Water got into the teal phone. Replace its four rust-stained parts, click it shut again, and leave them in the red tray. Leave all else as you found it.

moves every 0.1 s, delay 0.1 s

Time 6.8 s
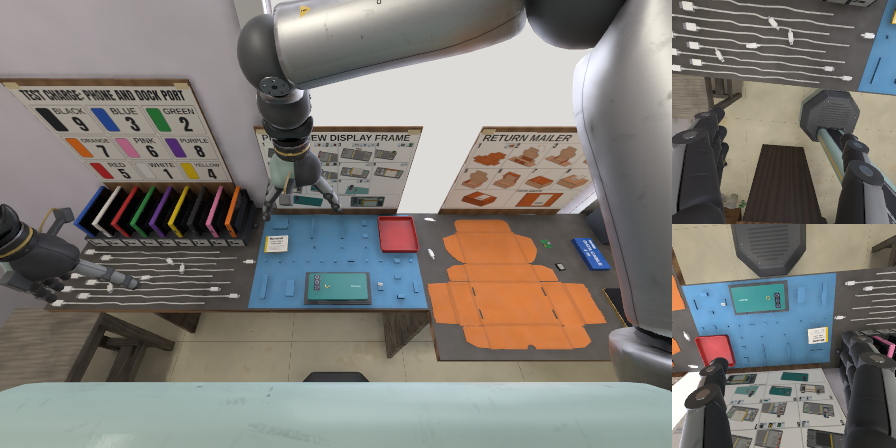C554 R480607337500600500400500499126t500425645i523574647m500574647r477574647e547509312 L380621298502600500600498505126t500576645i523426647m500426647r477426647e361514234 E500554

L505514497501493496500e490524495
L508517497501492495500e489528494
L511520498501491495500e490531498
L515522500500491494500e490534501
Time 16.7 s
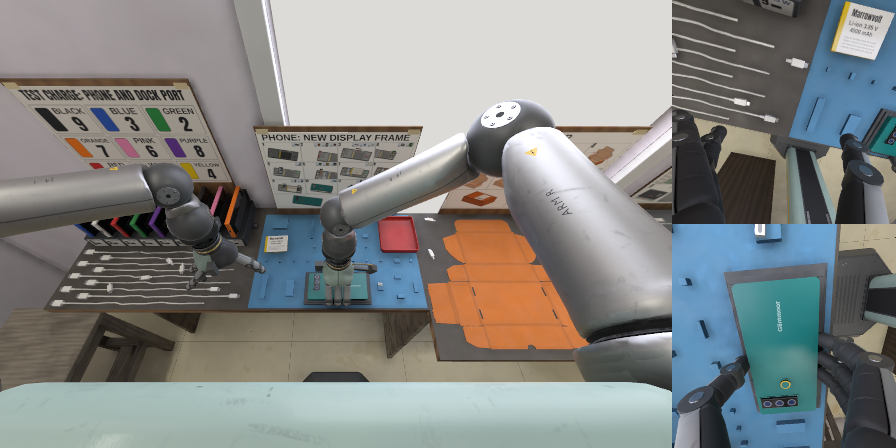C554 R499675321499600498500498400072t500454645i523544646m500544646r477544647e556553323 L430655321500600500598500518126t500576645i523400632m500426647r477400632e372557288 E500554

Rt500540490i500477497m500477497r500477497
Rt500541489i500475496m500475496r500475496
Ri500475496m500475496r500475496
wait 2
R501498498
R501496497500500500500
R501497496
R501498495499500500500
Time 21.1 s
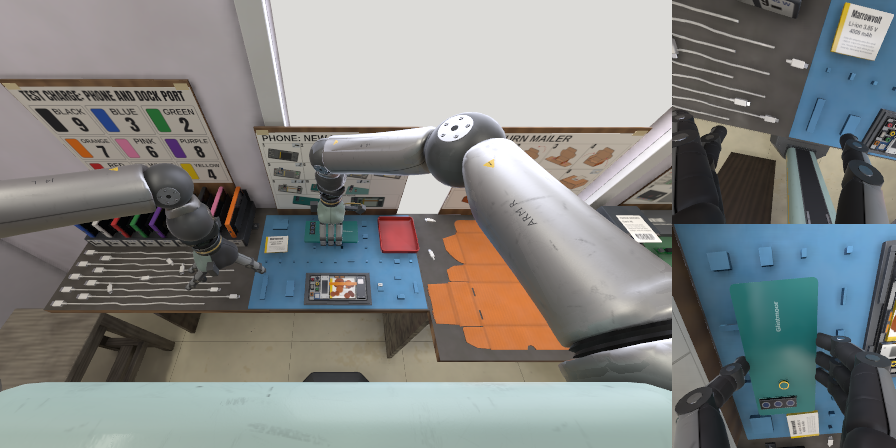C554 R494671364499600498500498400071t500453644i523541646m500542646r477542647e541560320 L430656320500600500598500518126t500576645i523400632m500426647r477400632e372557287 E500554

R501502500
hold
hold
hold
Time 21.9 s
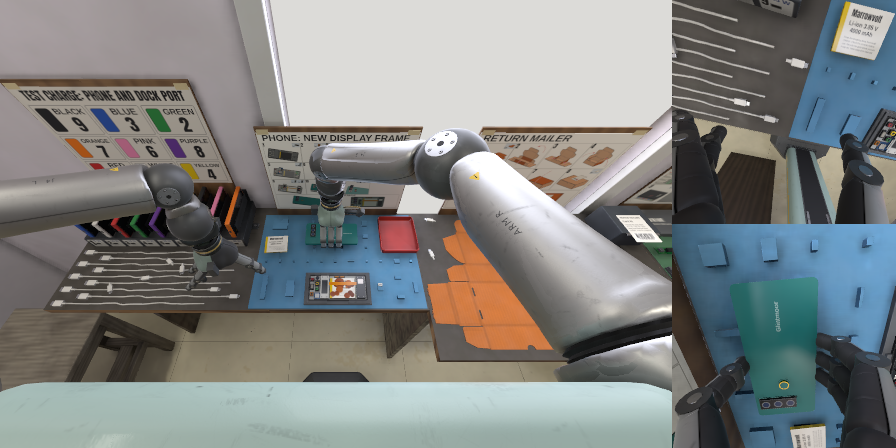C554 R494675365500600498500498400071t500453644i523541646m500542646r477542647e540563320 L430656320500600500598500518126t500576645i523400632m500426647r477400632e372557288 E500554

hold
R502500498500500500500
hold
hold
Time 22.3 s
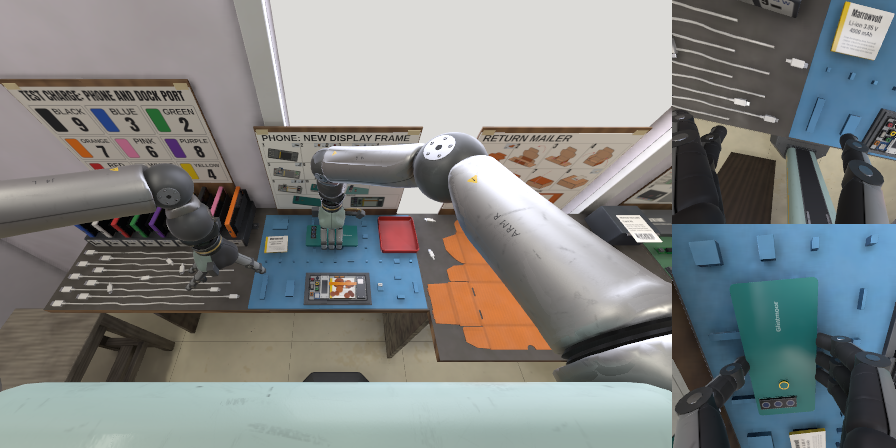C554 R495676364499600497500497400071t500453644i523541646m500542646r477542647e540563319 L430656320500600500598500518126t500576645i523400632m500426647r477400632e372557288 E500554

Rt500534494i500483498m500483498r500483498
Rt500512500i500494500m500494500r500494500
Rt500499500i500501500m500501500r500501500
hold
Rt500499500i500501500m500501500
Rr500501500
R501499499t500498500i500503500m500503500r500503500
Rt500495500i500507500m500507500r500508500
Rm500506500r500506500
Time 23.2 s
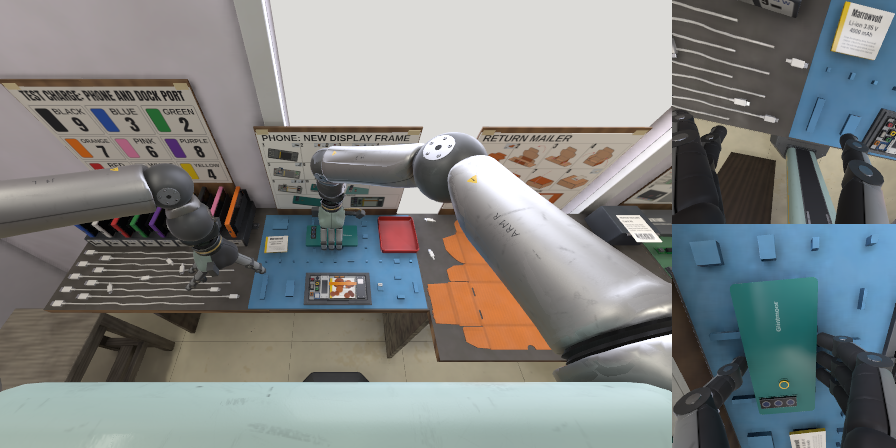C554 R495676364499600497500497400080t500449644i523546647m500546647r477546647e540564319 L430656320500600500598500518126t500576645i523400632m500426647r477400632e372557288 E500554

Rt500498501
Rt500501501
hold
Rt500502500
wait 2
R501491498
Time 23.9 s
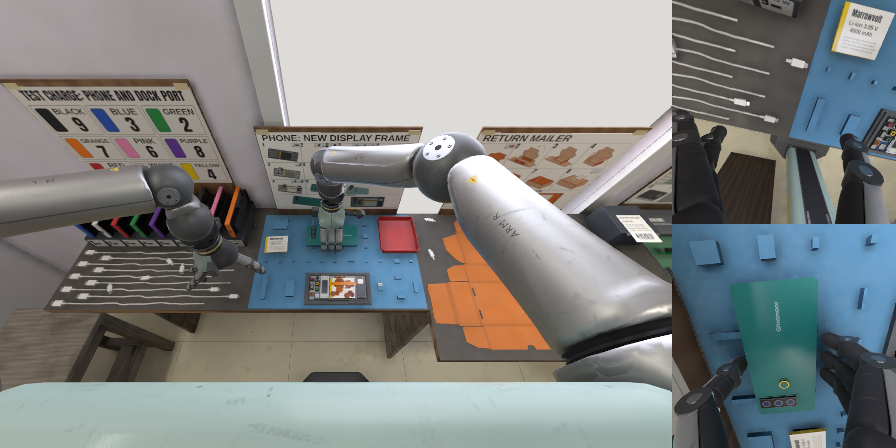C554 R495676364499600497500497400084t500448645i523550647m500550647r477550647e540564319 L430656320500600500598500518126t500576645i523400632m500426647r477400632e372557288 E500554

R501485498
R502488499
hold
R501499498
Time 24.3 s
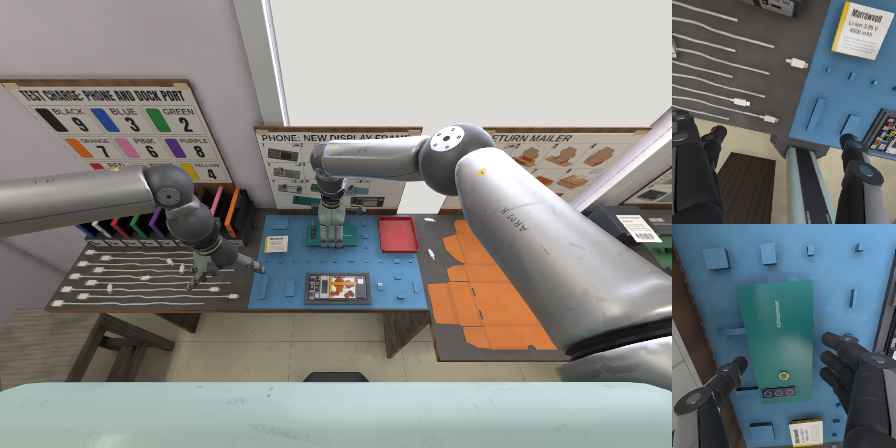C554 R495672364499600498500498400084t500448645i523550647m500550647r477550647e541560320 L430656320500600500598500518126t500576645i523400632m500426647r477400632e372557288 E500554

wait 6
Rt500499500i500503500m500502500r500503500
Rt500493502i500516499m500507501r500517499
Rt500484502i500531495m500516501r500531495
Rt500480501i500542487m500520500r500540489
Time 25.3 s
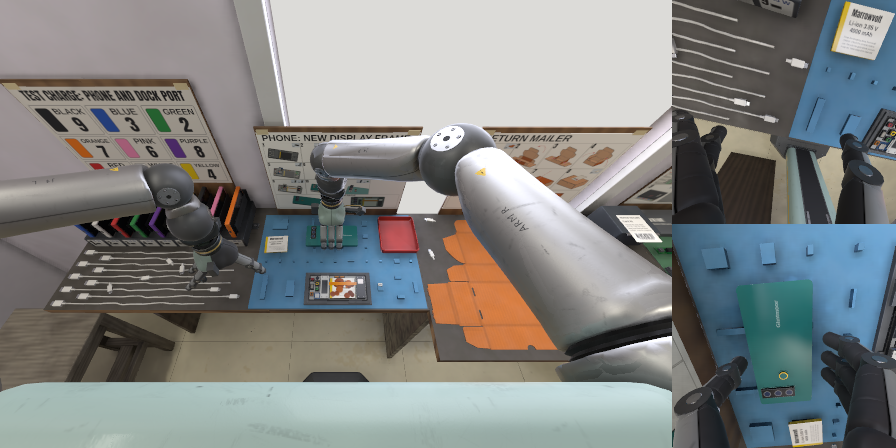C554 R495672364499600497500497400091t500445646i523559647m500554647r477559647e541561320 L430656320500600500598500518126t500576645i523400632m500426647r477400632e372557288 E500554

Rt500483499i500538483m500517499r500535485
Rr500524486
Rt500494498
Rr500506495
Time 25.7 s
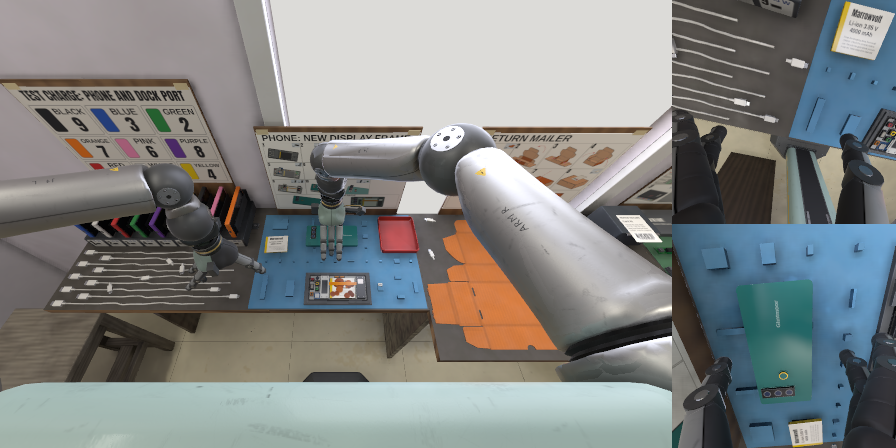C554 R495672364499600497500497400126t500427646i523600631m500574647r477599632e541561320 L430656320500600500598500518126t500576645i523400632m500426647r477400632e372557288 E500554

hold
R502496497t500503500m500497500
R503492495t500507500m500493500
R505489491t500510500m500490500 L506500498
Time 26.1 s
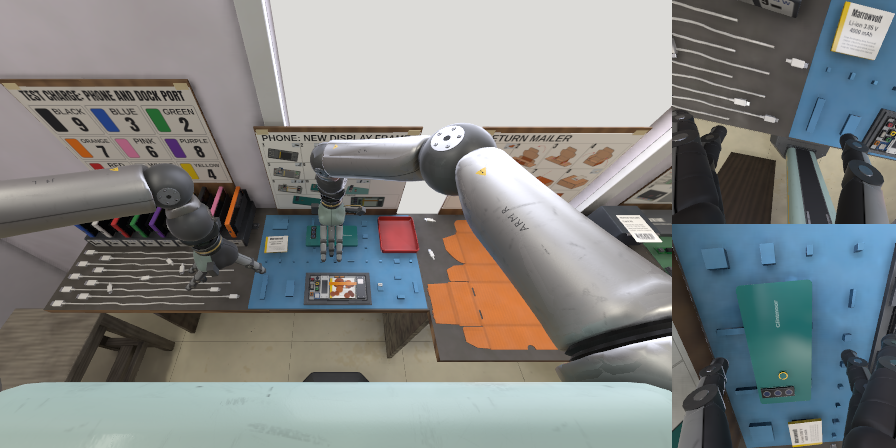C554 R495671364499600497500497400126t500426645i523602630m500572647r477602629e543559321 L430656320500600500598500518126t500576645i523400632m500426647r477400632e372557287 E500554

R507490487t500511500m500489500 L514501498e509496512
R510492482t500509500m500489500 L523504497500501501500e516496520
R512495477t500508500m500489500 L532505497500502501500e524500526
R514496473t500506499m500489499 L541508495500503501500e533501532
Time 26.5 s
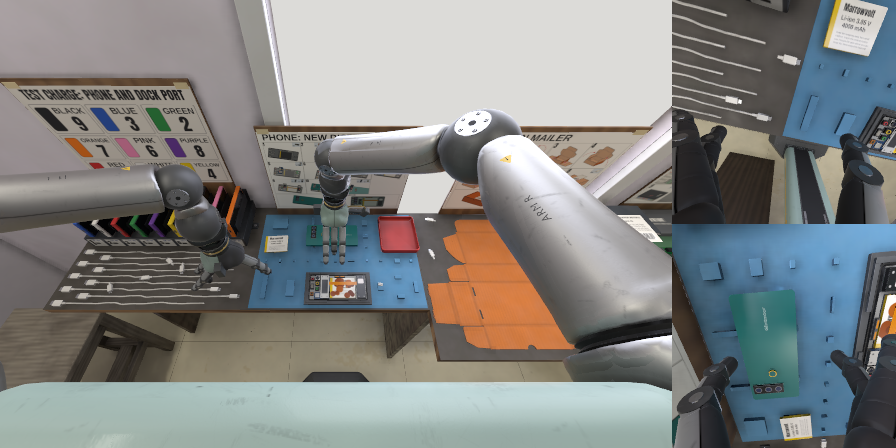C554 R498667358499600498500498400103t500438646i523602630m500559647r477603629e552555322 L438657320500600500599501517126t500576645i523400632m500426647r477400632e379556295 E500554

R515497469t500506499m500489499 L546509495500503502500e542501536
R516496467500500500500t500506500m500489500 L549509495500502502500e545504534
R517496467t500507500m500489501e526500499 L550509494500502501500e549508530
R516497466t500508500m500488501e526501498 L548509494500502501500e549506526
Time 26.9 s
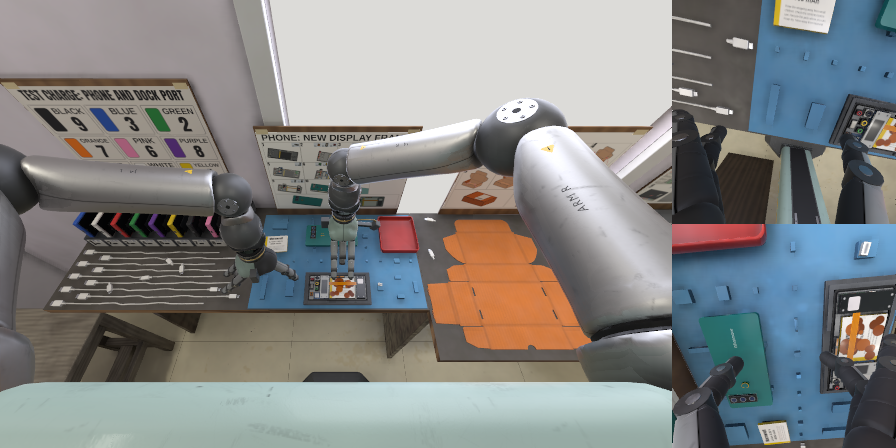C554 R504666345499600498500498400084t500445645i523602630m500546646r477603629e564553322 L457661318497600499599503513126t500576645i523400632m500426647r477400632e398558310 E500554

R516497466500500500500t500509500m500490500 L542508495501502501500e548499522
R515497468t500509500m500495500 L534506496501502501500
R514497472t500509500m500497500 L524504496
R512497475500500499500t500509500m500498500 L515503497500501500500
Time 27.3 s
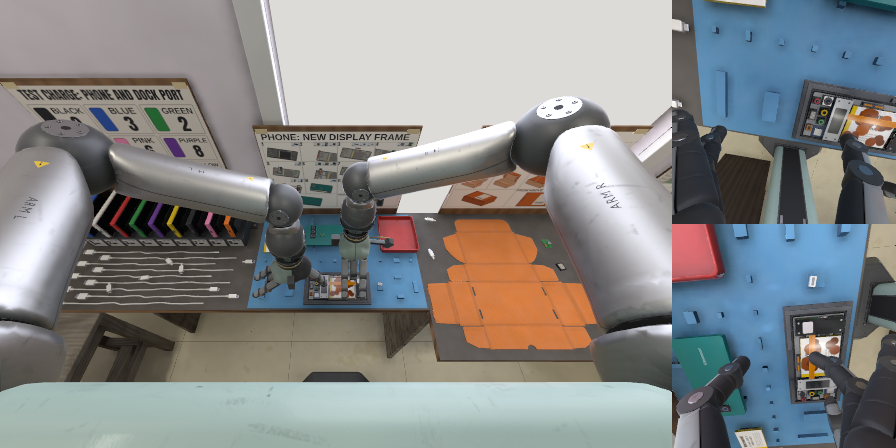C554 R511664331499600499500499400065t500453645i523602630m500536647r477603629e573552321 L473664317495600500599505510126t500576645i523400632m500426647r477400632e414558317 E500554

R510498478t500509500 L506501499
R508498481t500503500m500493499r500500501
R507498484500500500500t500515497i500496503m500475493r500496504 L500499499
R505499489t500502500i500501499m500501500r500500501
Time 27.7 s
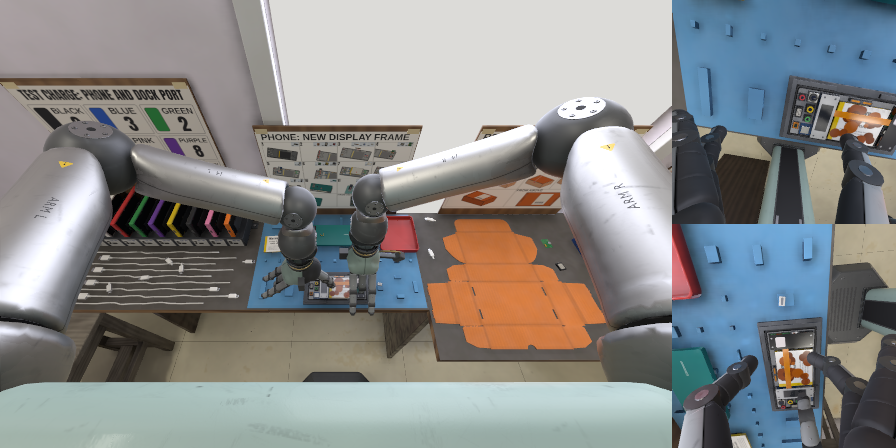C554 R515664322499600499500499400053t500461645i523602630m500532647r477603629e578552320 L476665317495600500599505510126t500576645i523400632m500426647r477400632e416559318 E500554

R502501495t500502500i500501499
hold
R500501500r500502498
R500501499m500502500
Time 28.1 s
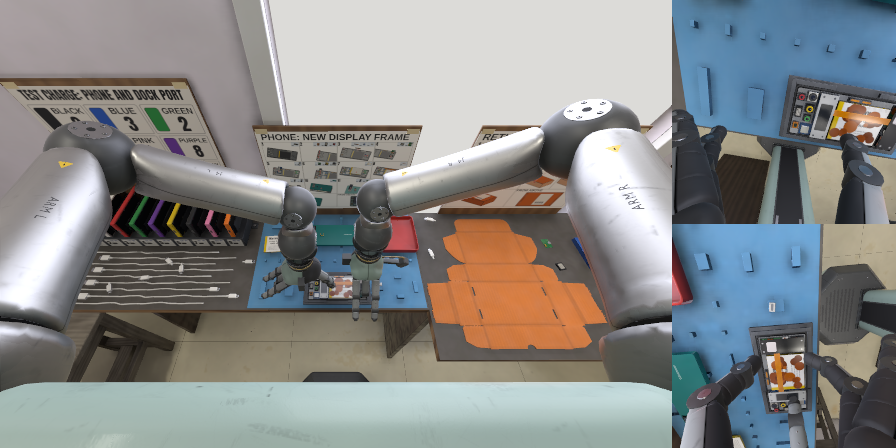C554 R516664321499600499500499400051t500465645i523602629m500533647r477601631e578552320 L476665316495600500599505510126t500576645i523400632m500426647r477400632e416559318 E500554

R500502499
hold
R500501499
R500501499
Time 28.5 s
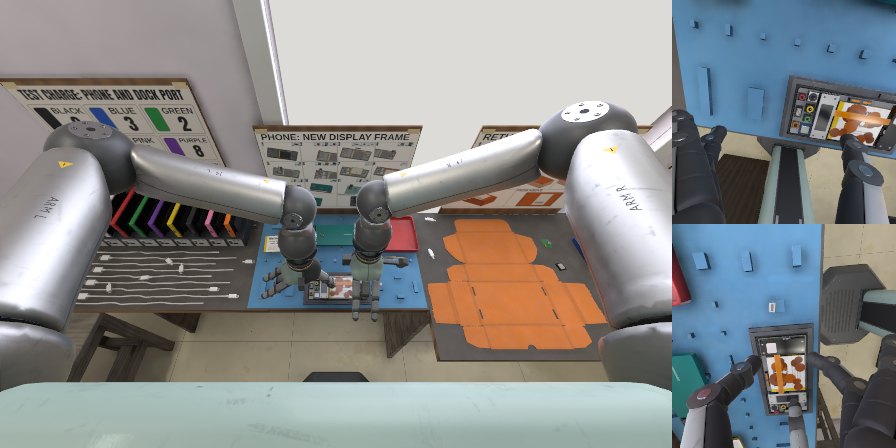C554 R516665321499600499500499400052t500465645i523602629m500534647r477601631e578553320 L476665316495600500599505510126t500576645i523400632m500426647r477400632e416559318 E500554

R500501499
hold
R500500499
hold
hold
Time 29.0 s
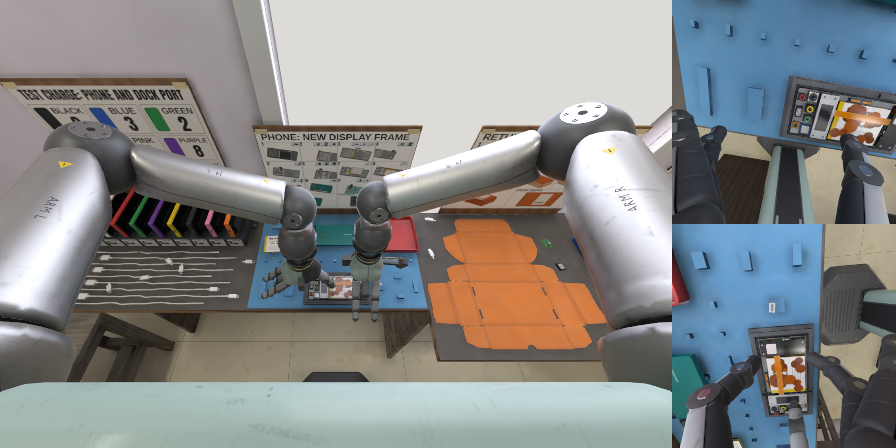C554 R516666321499600499500499400052t500465645i523602629m500534647r477601631e578553320 L476665316495600500599505510126t500576645i523400632m500426647r477400632e416559318 E500554

hold
hold
hold
hold
R499499500 L499499499
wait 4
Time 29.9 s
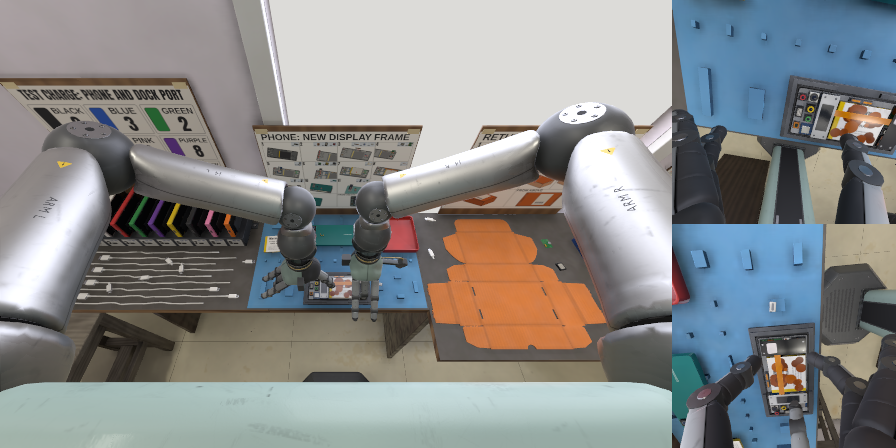C554 R516665321499600499500499400052t500465645i523602629m500534647r477601631e578553320 L476665316495600500599505510126t500576645i523400632m500426647r477400632e416559318 E500554

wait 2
R500505499 L506502499
R500511499 L513504499
R500514499 L519505499
R501513499 L521505500
R501510499e497506500 L519507499
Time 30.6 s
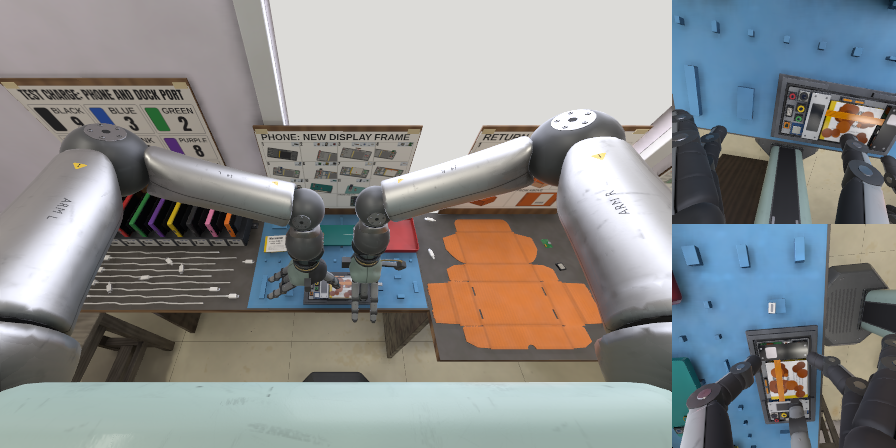C554 R516670321499600499500499400052t500465645i523602629m500534647r477601631e577557320 L482667317495600500599505509126t500576645i523400632m500426647r477400632e423561319 E500554

R500507499e496504500 L514508498
R499504499e498502500 L507505499
Re500502500
hold
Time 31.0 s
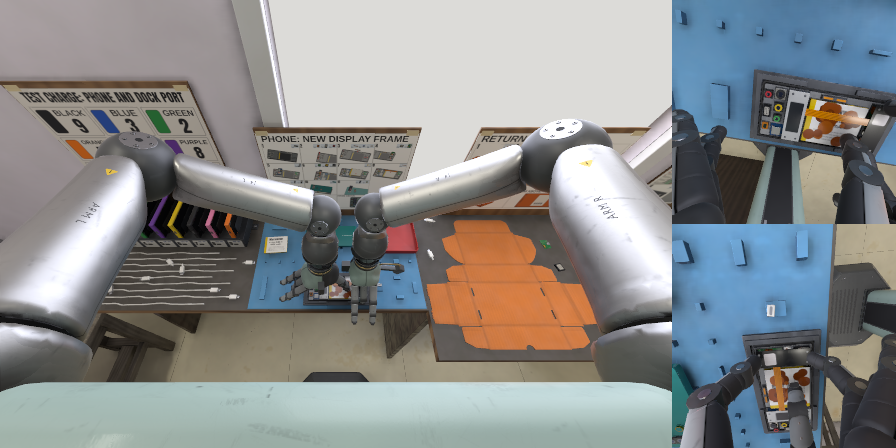C554 R516674321499600499500499400052t500464645i523602629m500534646r477601631e576559320 L487671317495600500599505510126t500576645i523400632m500426647r477400632e427564320 E500554

Rt500499500
hold
R500502499
Rt500503500m500497501 L500501499
Rt500505500m500496501 L500504499
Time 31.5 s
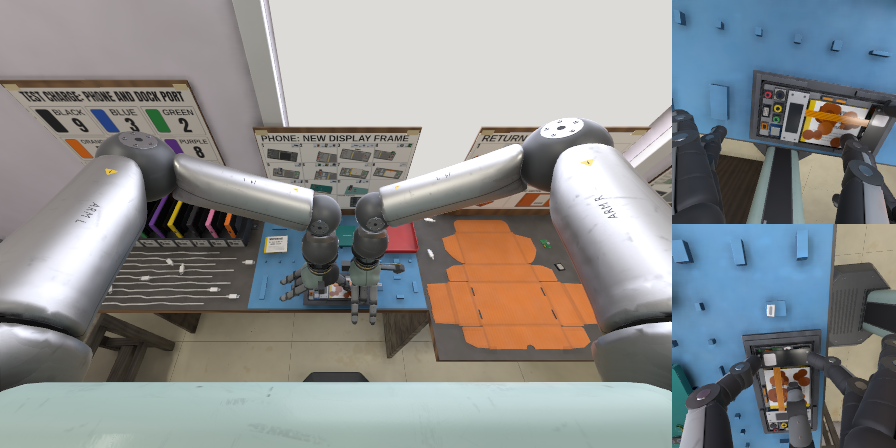C554 R516673321499600499500499400052t500464645i523602629m500534646r477601631e576558320 L487671317495600500599505510126t500576645i523400632m500426647r477400632e427564320 E500554

L500506499
Rt500505500m500495500 L499506499
Rt500505500 L499505500
L499505500
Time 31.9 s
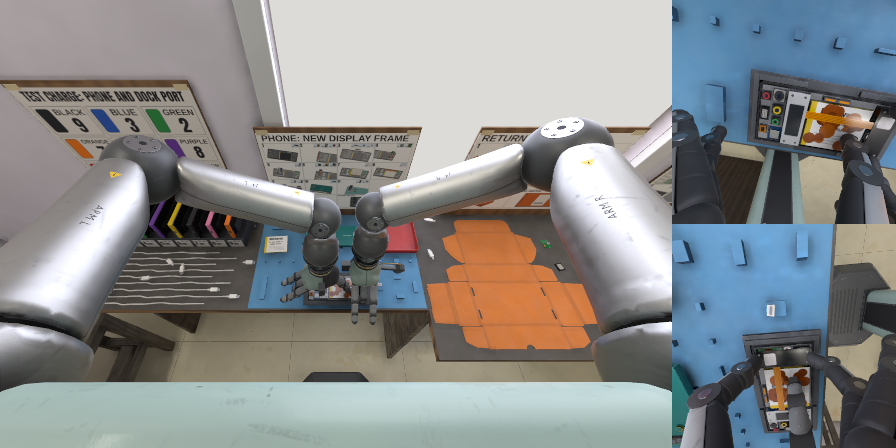C554 R516673321499600499500499400050t500466645i523602629m500534646r477601631e576558320 L487673317495600500599505509126t500576645i523400632m500426647r477400632e427566320 E500554

Rt500505500 L498506499
Rt500505500m500500501 L498507499
Rt500505500 L498507499
Rt500505500 Lt500498501
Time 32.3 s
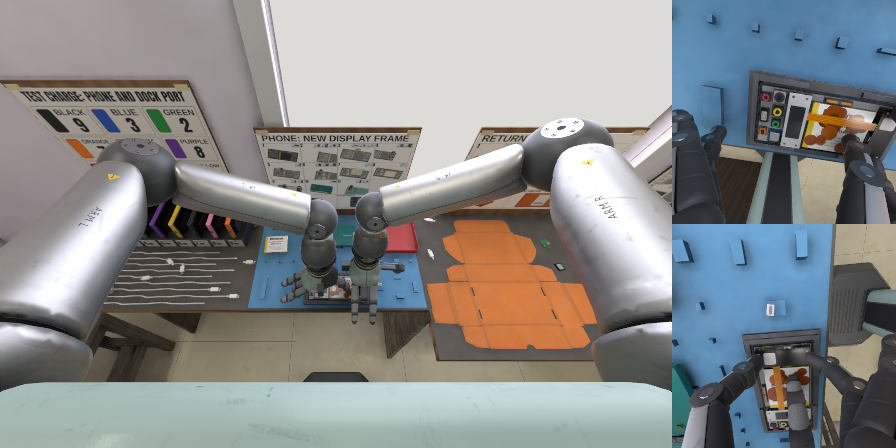C554 R516673322499600499500499400047t500468645i523602629m500532646r477601631e577558321 L487674317498600501600502509126t500578644i523400632m500426647r477400632e425566320 E500554

Rt500514496i500498502m500479495r500500499 L499506499t500497502
Rt500528489i500494505m500459483r500498502 Lt500496502
Rt500537482m500445469r500495504 Lt500495502
Ri500494505r500494505
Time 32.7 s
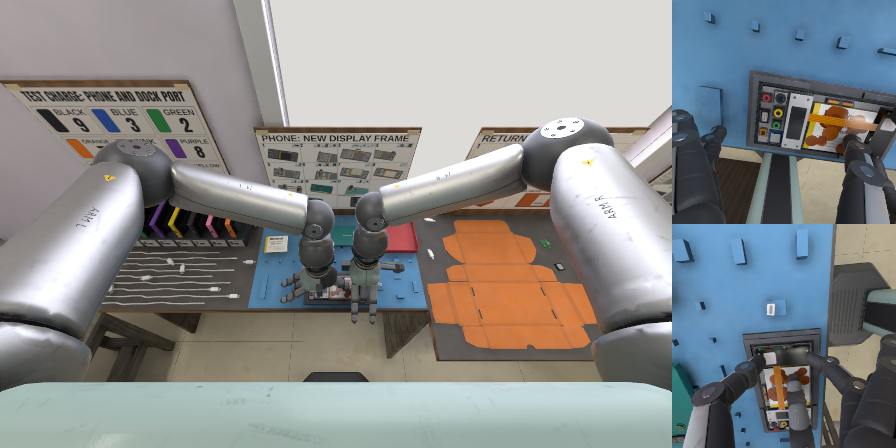C554 R516673322499600499500499400045t500470645i523599632m500532646r477598633e577558321 L487674317499600501600501509126t500578644i523400632m500426647r477400632e425566319 E500554

Ri500494505r500493505 Lt500494502
Ri500493505r500494505 Lt500494503
Ri500493505
Ri500494504r500496502 Lt500494503
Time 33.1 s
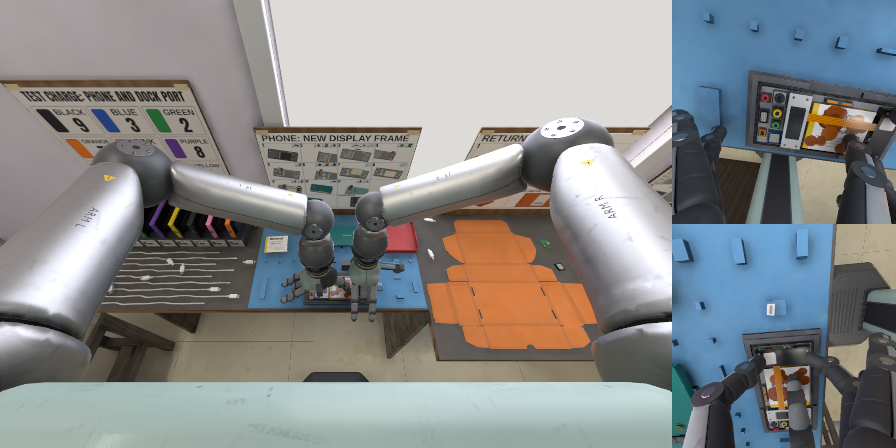C554 R516673322499600499500499400045t500470645i523592638m500532646r477592638e577558321 L487674317499600501600501509126t500578644i523400632m500426647r477400632e424566319 E500554

Ri500494504r500498501 Lt500493503
hold
R501502499 Lt500493503
R501500499 Lt500493503
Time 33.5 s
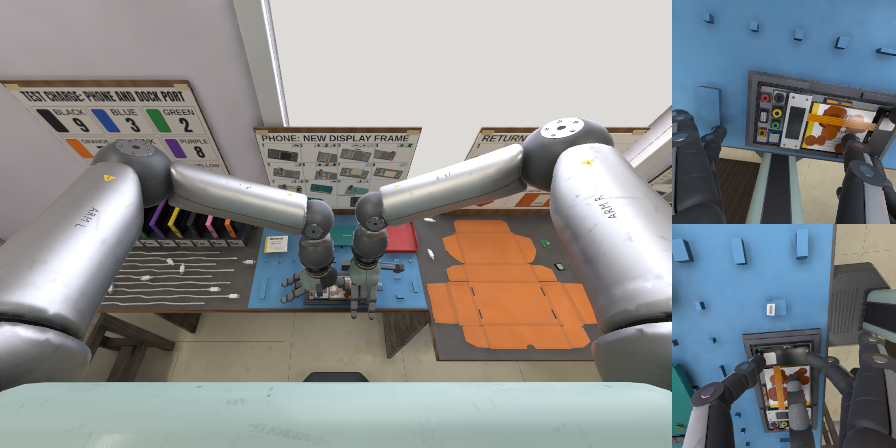C554 R516673322499600499500499400045t500470645i523586642m500532646r477585643e576558321 L487674317499600501600501509126t500577644i523400632m500426647r477400632e424566319 E500554

R501498499
R501497499 Lt500492503
R501496499
R501495499
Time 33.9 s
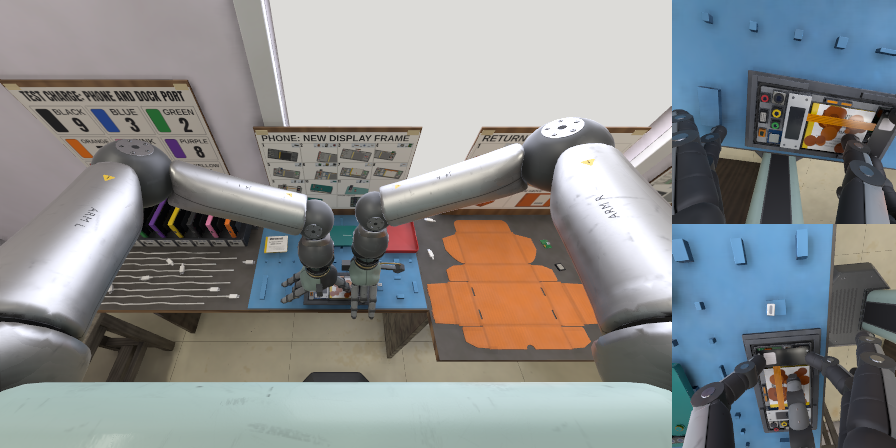C554 R516673321499600499500499400045t500470645i523585642m500532646r477584643e577558320 L487674317499600501600501509126t500577644i523400632m500426647r477400632e424566319 E500554

R500496499
L498506499
R500498500 Lt500492503
Lt500492504
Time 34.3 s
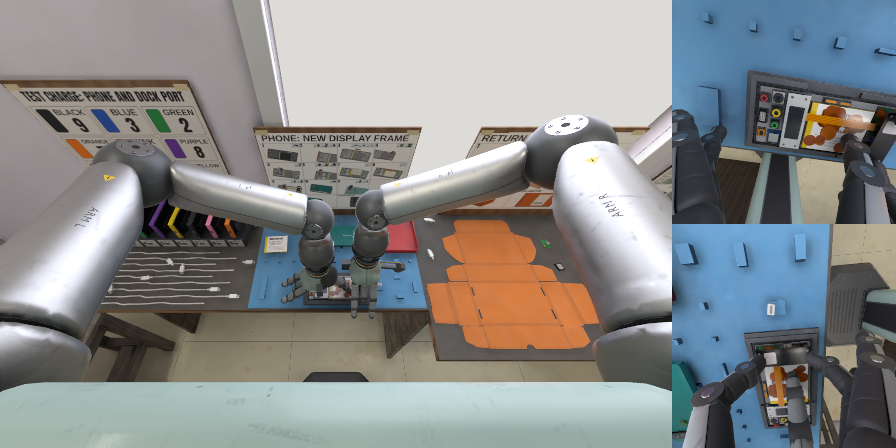C554 R516672321499600499500499400045t500470645i523585642m500533647r477584643e577557321 L487674317499600501600501509126t500576645i523400632m500426647r477400632e424566319 E500554

R500499499
hold
hold
Lt500492503
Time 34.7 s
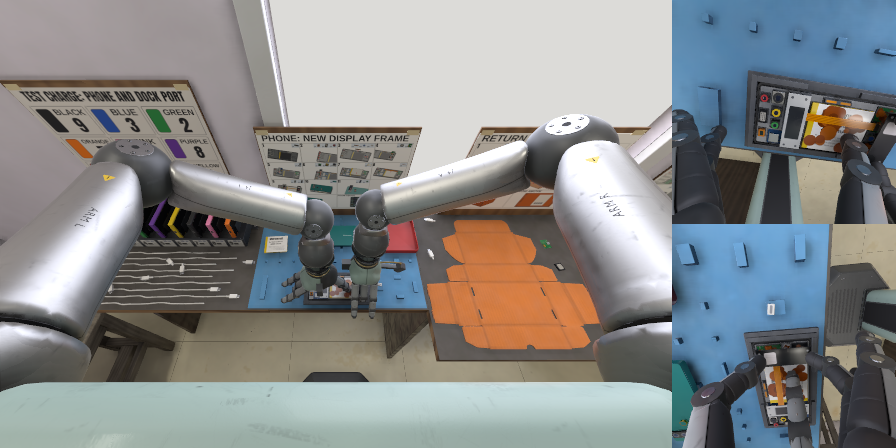C554 R516671321499600499500499400045t500470645i523585642m500533647r477584643e577557321 L487674317499600501600501509126t500576645i523400632m500426647r477400632e424566319 E500554

hold
Lt500492503
R500500500
hold
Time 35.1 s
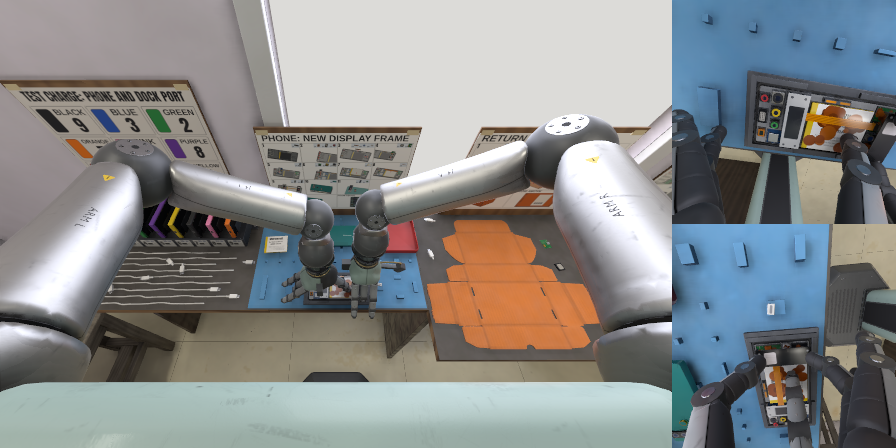C554 R516671321499600499500499400045t500470645i523585642m500533647r477584643e577557321 L487674317499600501600501509126t500576645i523400631m500426647r477400631e424566319 E500554

R500500500
hold
Lt500492502
hold
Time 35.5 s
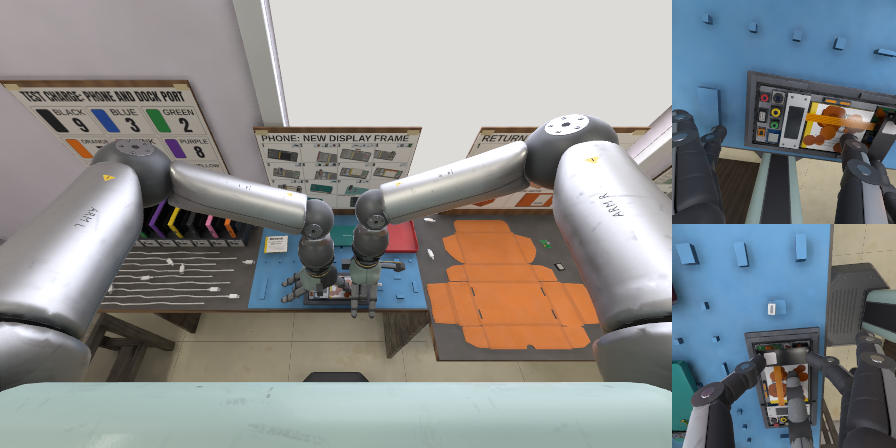C554 R516672321499600499500499400045t500470645i523585642m500533647r477584643e577557321 L487674317499600501600501509126t500576645i523400631m500426647r477400631e424566319 E500554

hold
R503493501t500535484m500448472 L498503498t500494501i500498498m500503500r500498498
R508488504501500500500t500529488m500455479r500504498 L499499498t500493501m500506500
R519492509502500500500t500524491m500462485 L500495498t500490501m500509500
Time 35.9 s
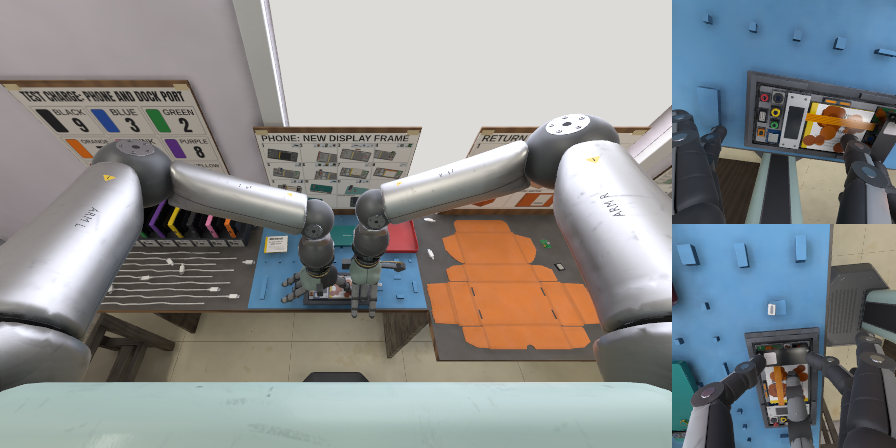C554 R517670322499600499500500400045t500470645i523585642m500533646r477584643e579555320 L487674317499600500600501510126t500575644i523400632m500428647r477400632e425566319 E500554

R529499514502500500500t500521493m500466488 L500493499t500488501i500497497m500510500r500497497
R532503516502500501500t500518494m500469490 L500494499t500488500m500511500
R529504516502501501500t500517495m500472491 Lt500491500m500511500
R526505514502501500500t500515496m500474493e518499493 Lt500493500m500511500
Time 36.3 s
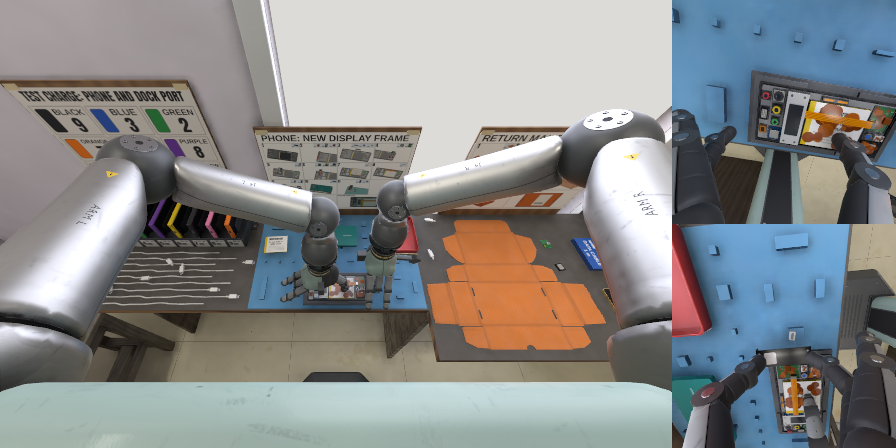C554 R528670328499600502500502400045t500470645i523585642m500533647r477588641e590554316 L487672317496600500599504510105t500562645i523401632m500440647r477401632e426565319 E500554

R522507512502500500500t500514496m500475493e515499494 L500499499500499501500t500494500m500511500
R515509508502500500500m500476493 L500494499500495500500t500494500m500511500
R509511504m500477494e505511497 L500489500500490499500t500493500m500511500
R504511501t500513497e505514497 L499491500500482499500t500492500m500511500
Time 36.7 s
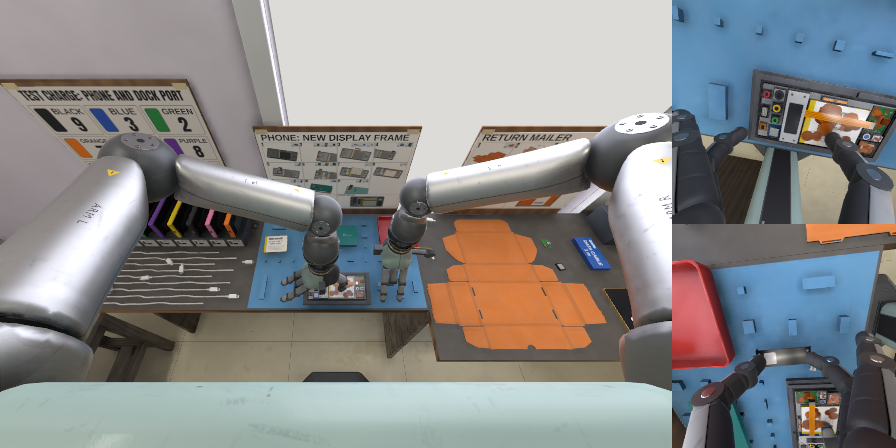C554 R537673333498600505500505400045t500470645i523585642m500533647r477588641e594555314 L487670317495600500599505515085t500556645i523401632m500453647r477401632e426564320 E500554

R501508500m500478494e503513497 L500494500500476500500t500491500m500510500e499496501
L500497500500483500500t500491500m500505500e501495501
R499501499i500499500 Lt500491500m500504500
Rt500513497 L499500499500499500500t500491500
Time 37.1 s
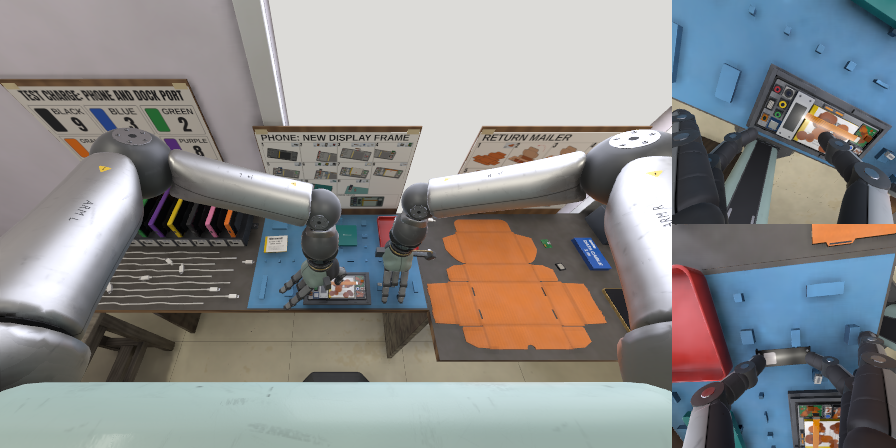C554 R538676333499600505499505400045t500470645i523587641m500532647r477588641e595558313 L487667317496600499592504540067t500547646i523401632m500463647r477401632e426562320 E500554

Ri500498501 L499500499t500491500
Ri500495503 Lt500500499i500497497m500505499r500497497
Lt500497499i500499499m500511498r500499499
Li500496497m500499500r500496497
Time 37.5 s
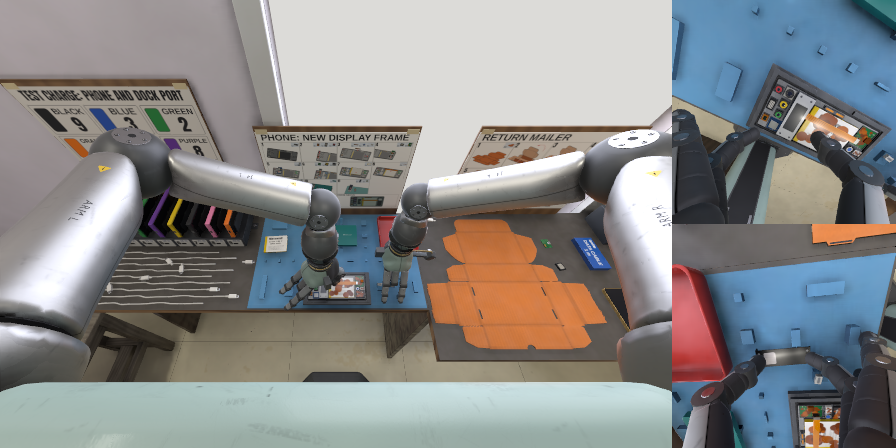C554 R538676333499600505499505400045t500470645i523587641m500532647r477588641e595558313 L487668317496600498592504540057t500540645i523401632m500466646r477401632e426562320 E500554

Lt500496500m500501500
Ri500497502m500479495 Lm500494501
hold
hold
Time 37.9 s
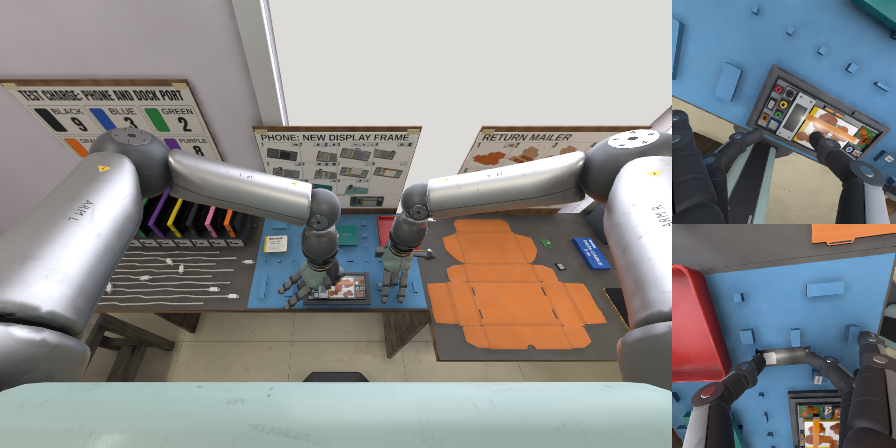C554 R537676333499600505499505400045t500470645i523587641m500532647r477588641e595558313 L487668317496600499592504540053t500538645i523398630m500467646r477398630e426562320 E500554

Rt500512497i500499500m500480495 L500498500501487499500
R499500499t500507498i500501499m500485496r500503497 L501497501501474499500
Rt500498500i500505497m500497499r500510493 L501497502501470499500e499498500
Rt500492500i500511493m500505500 L502498502501470499500e501494501
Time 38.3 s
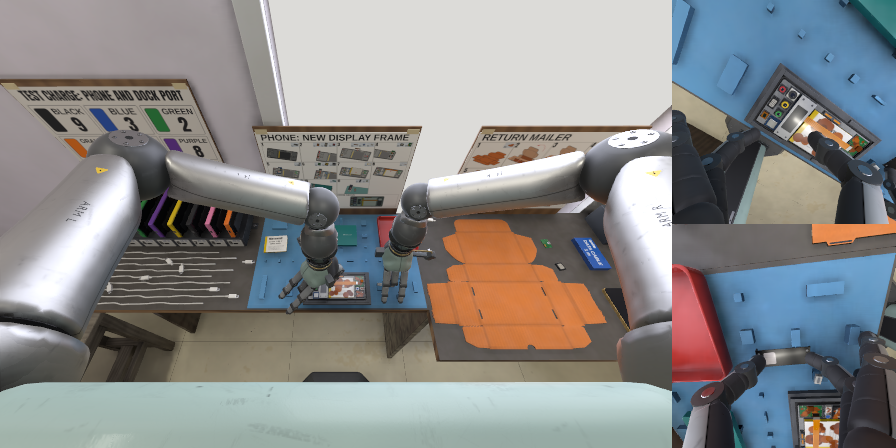C554 R537676333499600505499505400045t500469645i523587641m500532647r477589640e595558314 L488667318497600499579503561054t500537645i523397629m500465647r477397629e425563320 E500554

Rt500491500i500511492m500507500r500510492 L502498502501469499500
R500499499t500490500 L501498502500469499500
R500498499t500492500 L501497503500469499500
R499498499t500494500i500504497m500501500 L501498502501471500500
